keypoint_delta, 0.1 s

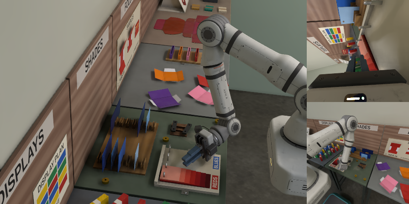R 170 1005 1296, -73 30 -62, 24 96 17, 14. Base. Camera 1067, 3 51 86, 100 -5 0

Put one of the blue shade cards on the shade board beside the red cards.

R479490525518506483512505492 B500500500
